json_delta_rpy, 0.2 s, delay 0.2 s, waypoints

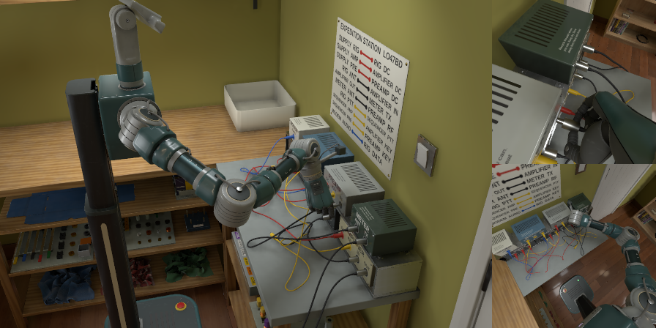R 606 -251 123, 36 34 -87, -6 -92 -39, 3, tips 18 34 105, 19 60 107, 6 44 63, -10 42 56, -22 41 51. Base. Camera 72 -1411 1031, 19 84 -51, 97 -23 -1

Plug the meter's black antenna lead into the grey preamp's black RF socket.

{"arm": {"position": {"x": 6.5, "y": 0.9, "z": 0.3}, "rotation": {"roll": 0.0, "pitch": 0.2, "yaw": 0.3}, "grip": 0.00, "thumb": {"thumb_x": 3.0, "thumb_y": 19.7, "thumb_z": -11.6}, "index": {"index_x": 4.0, "index_y": -19.9, "index_z": -13.0}, "middle": {"middle_x": 0.0, "middle_y": 0.1, "middle_z": 0.0}, "ring": {"ring_x": -0.2, "ring_y": -0.7, "ring_z": 0.9}, "little": {"little_x": 0.5, "little_y": -0.4, "little_z": 0.3}}, "base": {"forward": -0.1, "left": 0.0, "turn_left": 0.0}}
